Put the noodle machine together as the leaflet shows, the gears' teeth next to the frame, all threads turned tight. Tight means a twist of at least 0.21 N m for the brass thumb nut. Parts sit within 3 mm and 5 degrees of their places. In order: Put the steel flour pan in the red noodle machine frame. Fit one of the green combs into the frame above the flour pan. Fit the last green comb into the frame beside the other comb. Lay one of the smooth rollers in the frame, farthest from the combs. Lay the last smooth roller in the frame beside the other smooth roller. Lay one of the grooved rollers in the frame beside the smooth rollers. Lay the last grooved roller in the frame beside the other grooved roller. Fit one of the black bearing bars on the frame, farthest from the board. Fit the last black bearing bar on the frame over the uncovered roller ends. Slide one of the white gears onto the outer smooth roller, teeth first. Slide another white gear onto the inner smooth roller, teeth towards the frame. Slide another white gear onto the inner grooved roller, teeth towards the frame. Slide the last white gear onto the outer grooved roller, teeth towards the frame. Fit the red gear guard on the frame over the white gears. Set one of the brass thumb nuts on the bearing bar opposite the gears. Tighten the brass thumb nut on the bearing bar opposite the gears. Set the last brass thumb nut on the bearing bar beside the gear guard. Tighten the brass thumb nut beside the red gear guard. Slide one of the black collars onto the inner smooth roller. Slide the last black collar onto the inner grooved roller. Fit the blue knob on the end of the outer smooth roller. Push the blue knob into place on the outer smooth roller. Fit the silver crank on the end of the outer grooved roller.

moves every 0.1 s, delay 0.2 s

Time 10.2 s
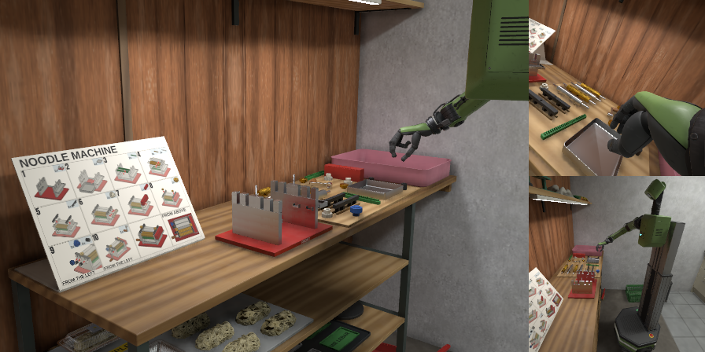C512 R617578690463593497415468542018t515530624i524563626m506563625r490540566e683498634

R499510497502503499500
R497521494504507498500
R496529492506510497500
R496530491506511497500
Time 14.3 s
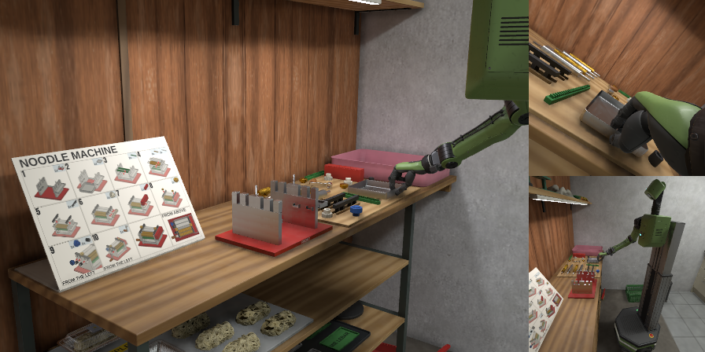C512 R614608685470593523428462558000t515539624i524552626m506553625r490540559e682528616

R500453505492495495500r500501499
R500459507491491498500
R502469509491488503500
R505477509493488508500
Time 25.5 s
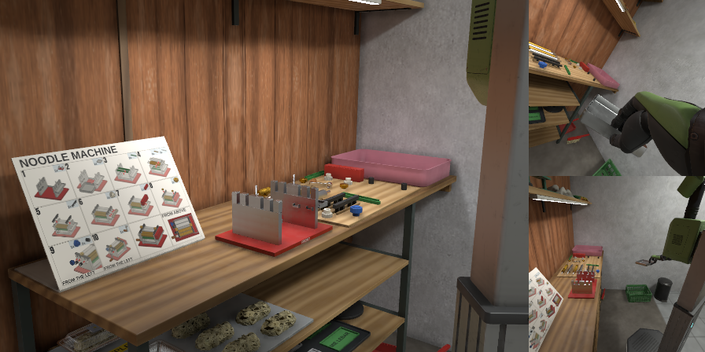C512 R677577538498593537505463593000t515539623i524553626m506553625r490543555e703532429

B500500585
B500500586
B500500586
B500500586
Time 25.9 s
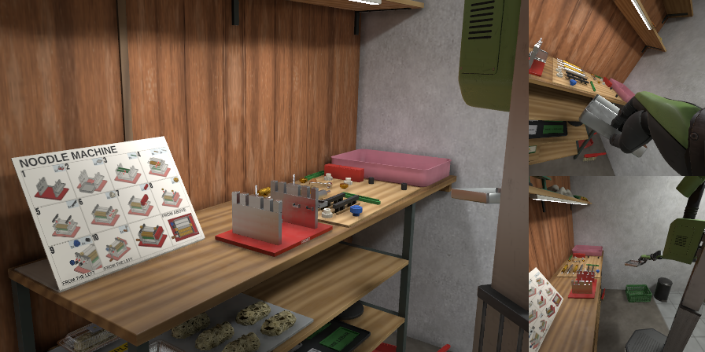C512 R647577554488593535479463591000t515539623i524553626m506553625r490543555e703532453

B500500586
B500500585
B500500582
B500500579
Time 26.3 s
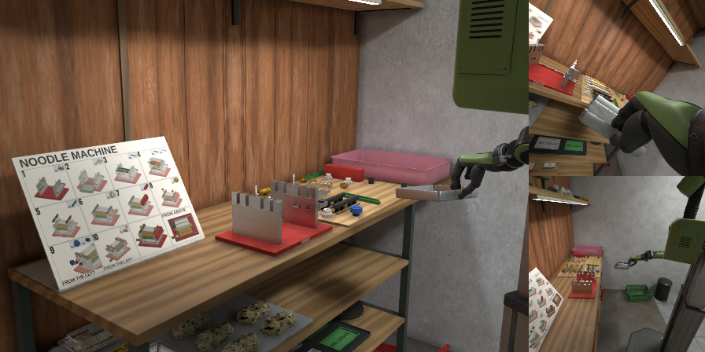C512 R617577561479593531457463583000t515539623i524553626m506553625r490543555e696532478

B500500576
B500500572
B500500567
B500500562
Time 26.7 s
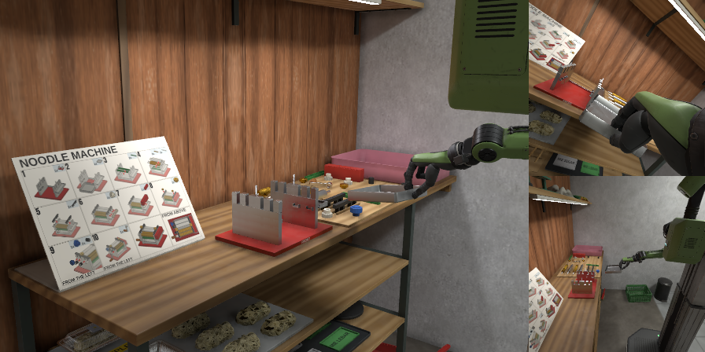C512 R592577562473593526441463572000t515539623i524553626m506553625r490543555e685532498

B500500557
B500500551
B500500544
Rt503513496 B500500537
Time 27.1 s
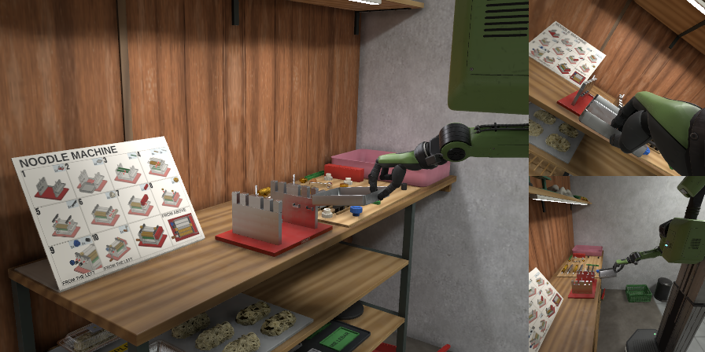C512 R568577557469593520428463559000t515539623i524553626m506553625r490543555e673532512

B500500531
B500500524
B500500516
R500499500 B500500508
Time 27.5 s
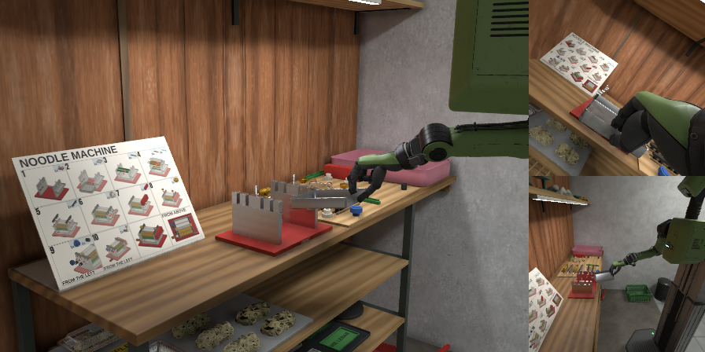C512 R556577552467593517422463551000t515539624i524553626m506553625r490543555e664532520

hold
hold
hold
R500499500
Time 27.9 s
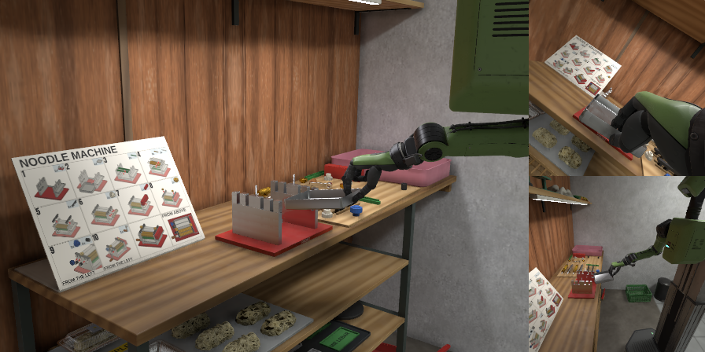C512 R553577551467593516421463549000t515539624i524553626m506553625r490543555e662532522

hold
hold
hold
R501511500500502499500
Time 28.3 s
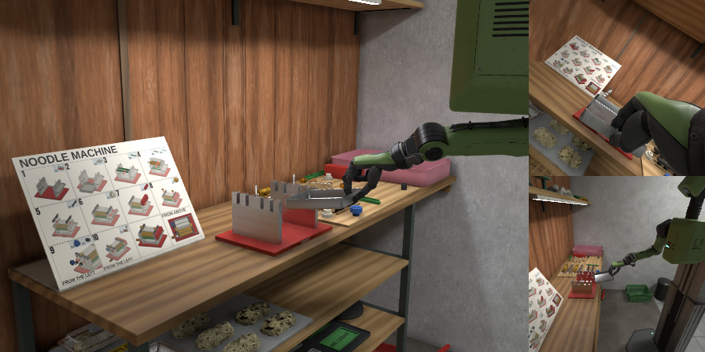C512 R554577552467593516421463549000t515539624i524553626m506553625r490543555e662531523

R502522501500505497500
R503528502499506496500
R502528502498506496500
R501526502498506497500
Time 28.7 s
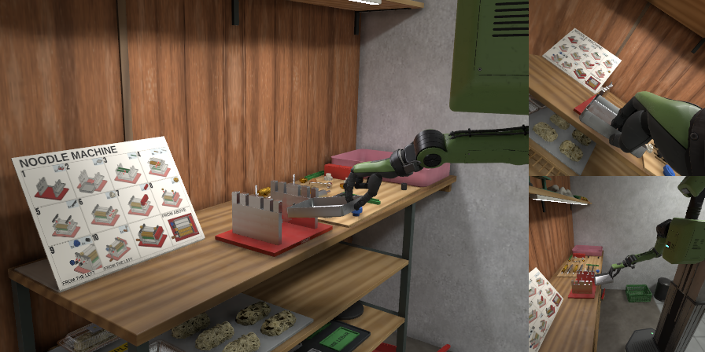C512 R555583552470594516422466553000t515539624i524553626m506553625r490543555e661535518

R500520502498505497500
R500510501
hold
hold
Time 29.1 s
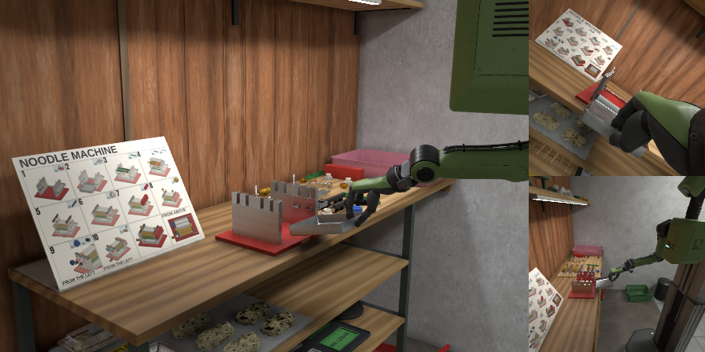C512 R556594552476596515425472559000t515539624i524553626m506553625r490543555e656543510

R500499501
hold
hold
hold
